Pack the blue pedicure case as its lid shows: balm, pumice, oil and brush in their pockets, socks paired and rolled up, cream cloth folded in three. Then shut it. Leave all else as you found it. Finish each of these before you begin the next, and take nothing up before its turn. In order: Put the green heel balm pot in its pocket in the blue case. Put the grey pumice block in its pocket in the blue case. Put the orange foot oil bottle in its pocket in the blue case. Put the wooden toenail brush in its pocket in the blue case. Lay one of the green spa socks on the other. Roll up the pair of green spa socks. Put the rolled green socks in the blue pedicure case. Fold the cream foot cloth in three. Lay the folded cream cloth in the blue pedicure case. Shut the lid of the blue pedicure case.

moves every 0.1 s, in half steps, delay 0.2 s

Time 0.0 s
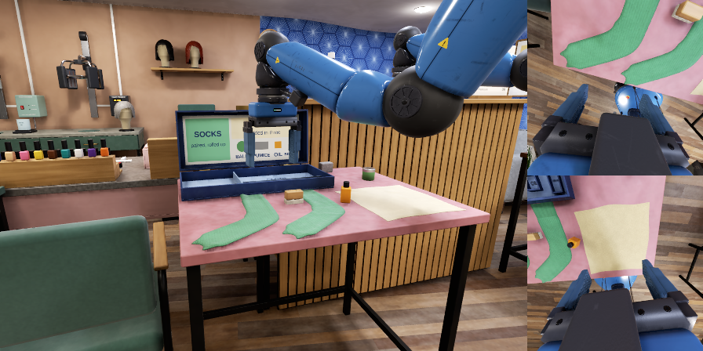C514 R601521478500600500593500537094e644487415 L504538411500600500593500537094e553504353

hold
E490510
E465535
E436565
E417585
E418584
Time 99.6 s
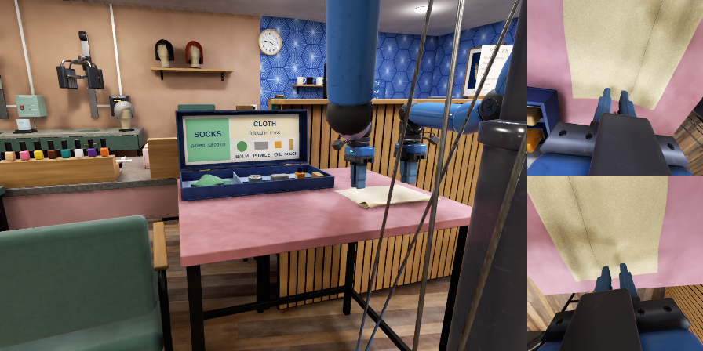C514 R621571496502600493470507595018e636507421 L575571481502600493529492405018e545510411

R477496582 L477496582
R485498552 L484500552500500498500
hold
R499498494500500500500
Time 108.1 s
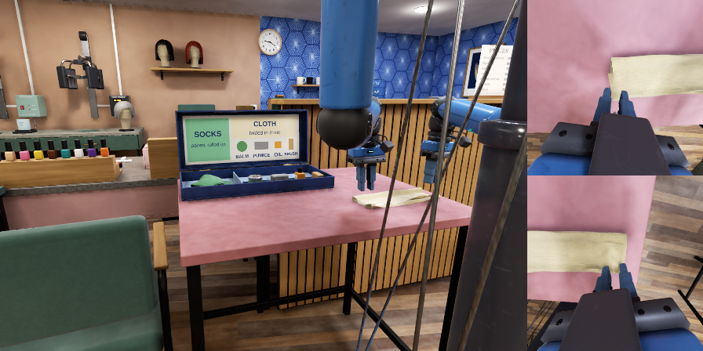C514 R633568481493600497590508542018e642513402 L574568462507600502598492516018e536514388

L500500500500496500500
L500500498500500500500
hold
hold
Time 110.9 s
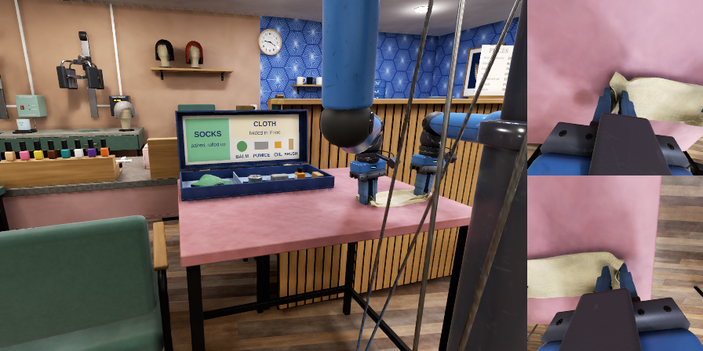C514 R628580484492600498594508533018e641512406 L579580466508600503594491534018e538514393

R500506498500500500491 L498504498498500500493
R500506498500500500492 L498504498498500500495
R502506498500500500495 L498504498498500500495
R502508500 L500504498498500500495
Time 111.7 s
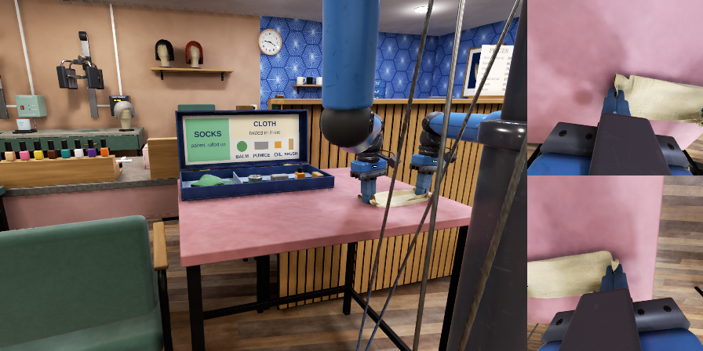C514 R628580484492600498594509534004e641512406 L579580466509600503594491534004e539514393

hold
R502508500500500500500 L498506498498500502490
hold
hold
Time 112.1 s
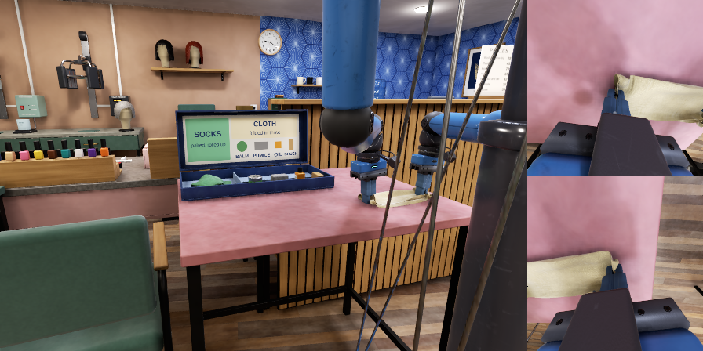C514 R628580484492600497594509534004e641512407 L579580466509600503594491534004e539514393

R502474500 L498474498
R502442500 L498442498
R502426502 L498424500500500500500
R502422500 L498422498
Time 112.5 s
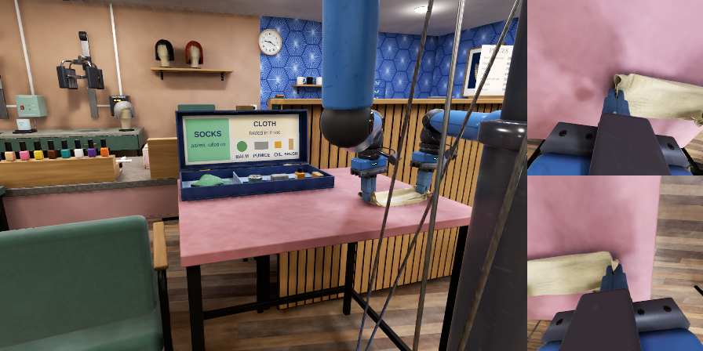C514 R628576484492600497594509533003e641512406 L579576466508600503594491534003e538514393

R502422498 L498424498
R502428500 L500430498
R502458502 L500458500
R500488502
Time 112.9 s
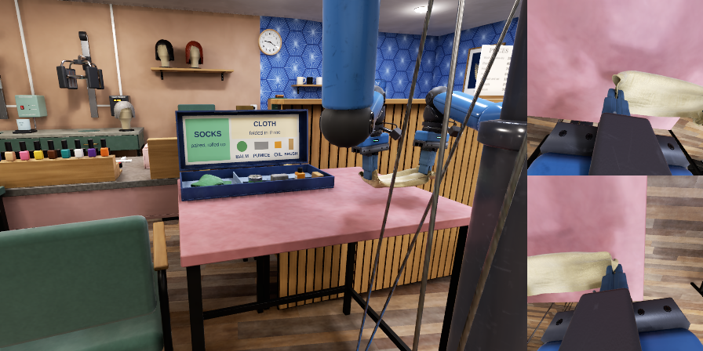C514 R629559483492600497594509534003e641512406 L578559466508600504594491534003e539514393

hold
R500500500
hold
hold
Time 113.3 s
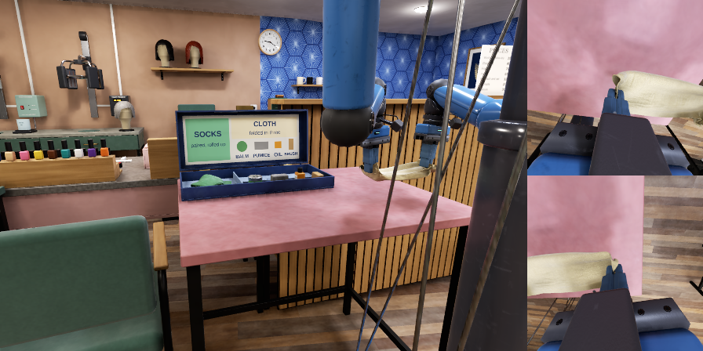C514 R629556484492600497594509533004e641512407 L578556466508600503594491534003e539513394

B502505510
B505514527
L496500501 B508524544
B509530555
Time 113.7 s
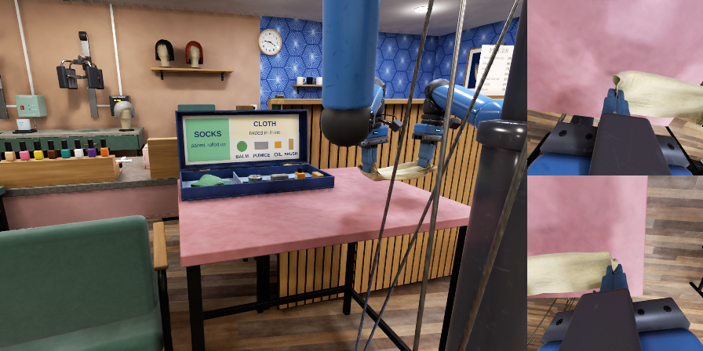C514 R626555485491600497593509535004e640512408 L576555466508600503593492536003e538513394

B510533560
B509531558
B507525547
B505516531
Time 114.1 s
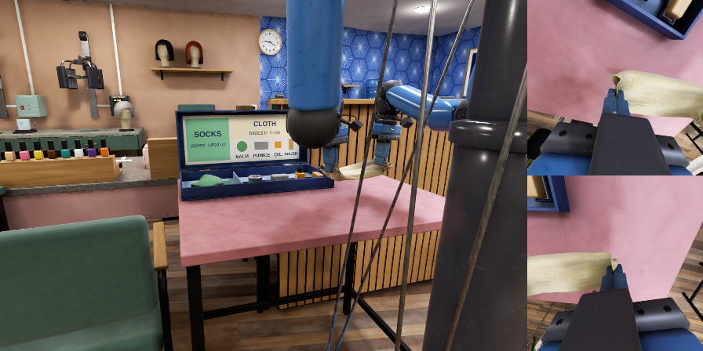C514 R590556493493600495586509550003e620512418 L544556466508600504586491551003e522513388

B502506513
hold
hold
hold
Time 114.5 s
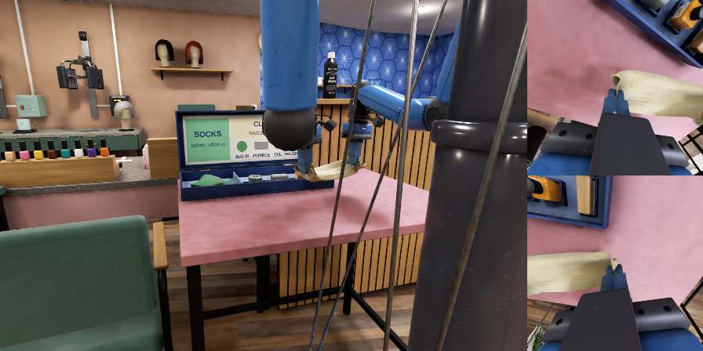C514 R574555494493600495582508557003e606512424 L530555463508600505581491557003e512513384

hold
hold
hold
hold
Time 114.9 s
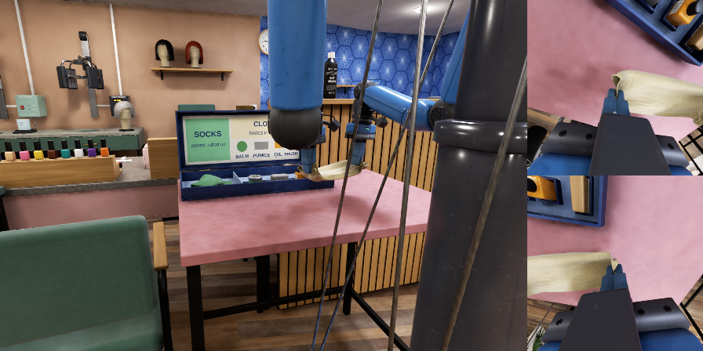C514 R576556494493600495582509557003e607512423 L532555464507600505582491557003e513513384

hold
hold
hold
hold
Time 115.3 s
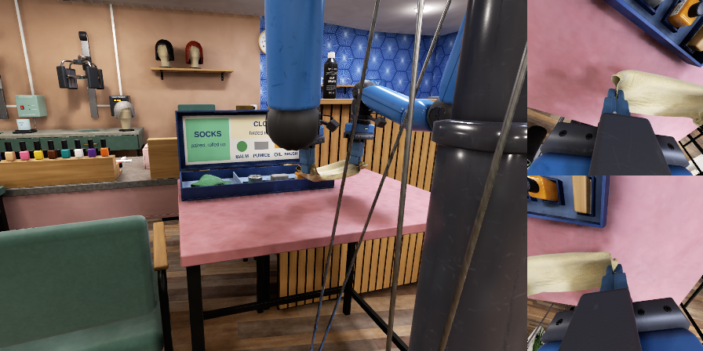C514 R575556494493600495582509557003e607512423 L532555464507600505582491557003e512513384

R470498530508508503500 L467498538506506502500
R441496560514516505500 L438496573512512505500
R430494571515518507500 L427496589513514507500
R430496573515518509500 L425496590513514507500
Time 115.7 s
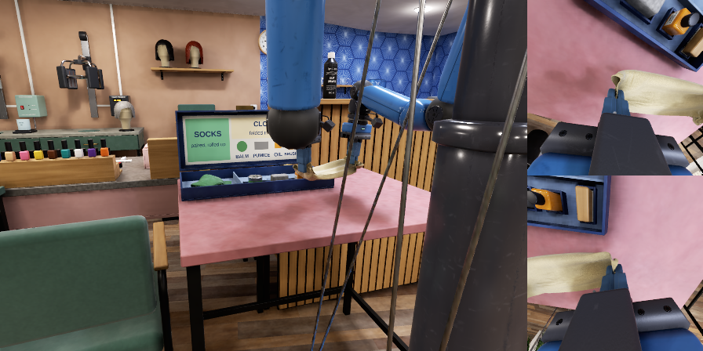C514 R571555498491600499584508554003e606511425 L527555469506599508583490554003e513513386

R432496571515518507500 L427494591513514507500
R432492569517518507500 L427494587515514507500
R433492567517520507500 L427494587515514507500
R435494567517520509500 L429494587515514507500
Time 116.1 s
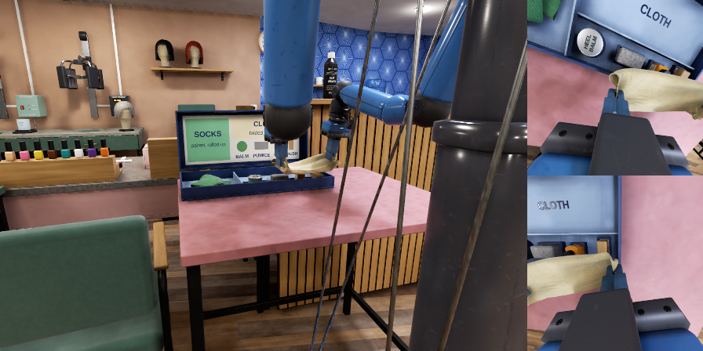C514 R556555514487598511590507543003e600508435 L511554489503599517589490544003e511511398

R439506567515516507500 L429496587515514507500
R449522562512514505500 L431500587513514507500
R464538551508510505500 L442518580511512507500
R479550540 L457538567508508505500
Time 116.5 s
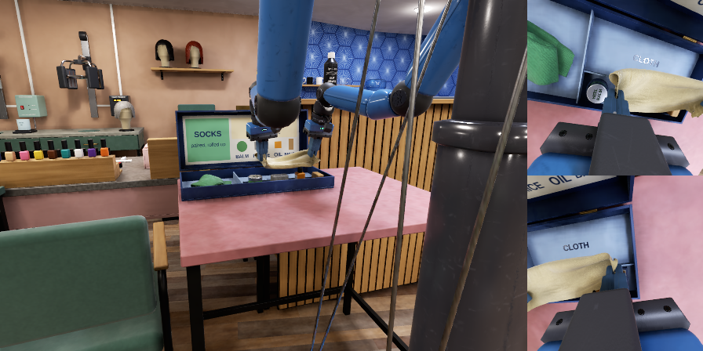C514 R542555529484596524595508531003e592502444 L495554507500596527594490533003e506506411

R487556533 L472556552506504502500
R494556528 L485564539
R499550518 L492562525
R499542510 L497554518
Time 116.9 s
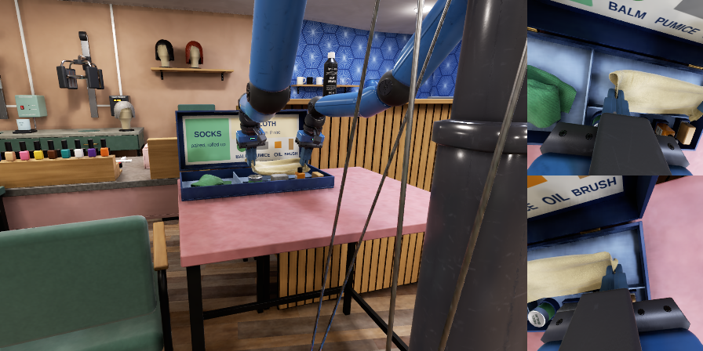C514 R537566537483595527595509529003e586495453 L486564521499595532596491528003e502499423

R500534504 L499546510
R502528500 L500534504
R502516500 L500518500
L500508498
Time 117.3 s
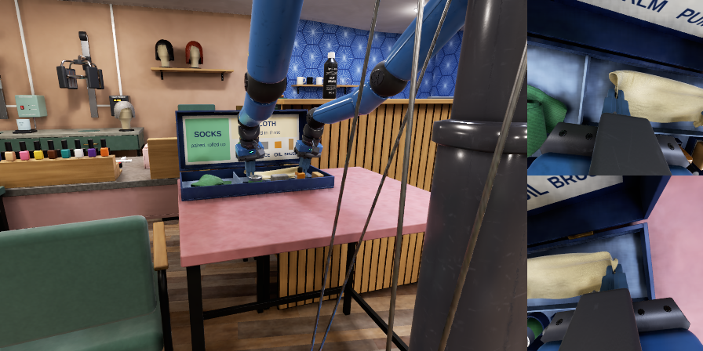C514 R536575540483595527595509529003e583489459 L485575525499595532596491528003e500493431

hold
hold
R504504500500502500527 L496506498498500500526
R508504501 L494504496
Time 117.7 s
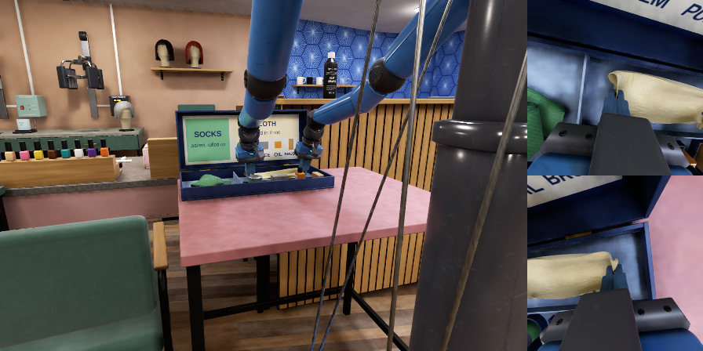C514 R537576540483595527595509529003e582487461 L485576525499595533596491528003e500491433

R510504501 L492504495
R512504501 L490504495
R512504501 L492500499
R508500503 L494500498
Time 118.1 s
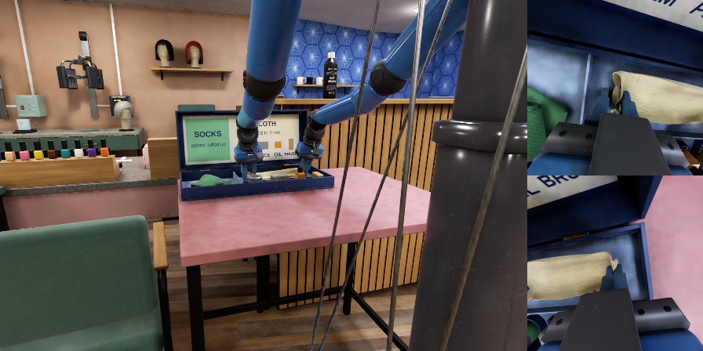C514 R538576540483595527596509528011e583488460 L484577524500595532596491528029e499491433

hold
hold
hold
hold
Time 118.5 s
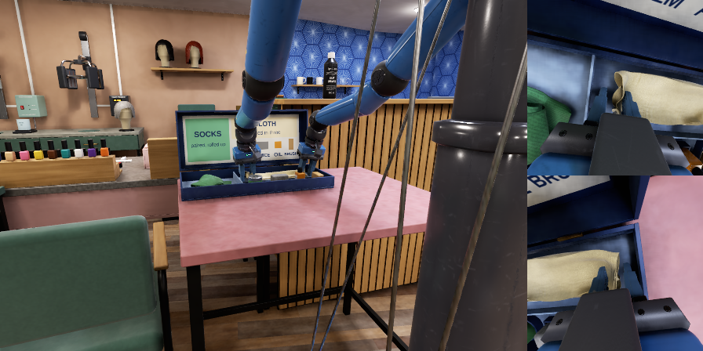C514 R539577540483595527596509528030e584489460 L483577524499595532596491528029e498492432

hold
L498500500
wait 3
R502476496 L498474496
R507450492 L497448490
R516434481502500496500 L501436488502500502500
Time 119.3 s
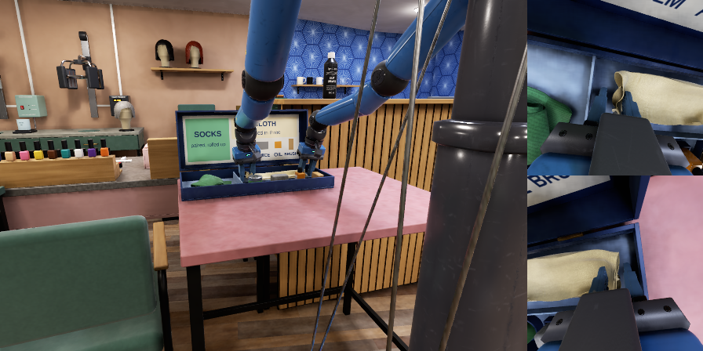C514 R539577540483595527596509528030e584489460 L483577524499595532596491528030e498492432

R523428468502500494500 L505432488504500504500
R530430452501500492500 L511426491504500506500
R535434441501500490500 L515424493505500508500
R548450430501500490500 L518426495505500508500
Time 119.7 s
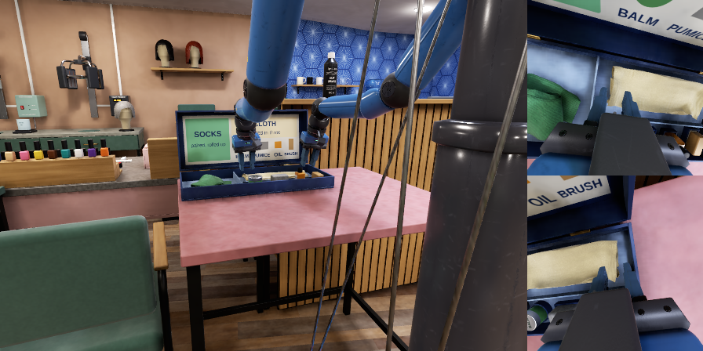C514 R542564537485595528596507528030e589498450 L483564522498594533596492528029e500498425

R558466422499500492500 L517426493505500508500
R567478417496500496500 L516424495505500508500
R569484415494500498500 L517430493503500508500
R571488415494500498500 L510456497
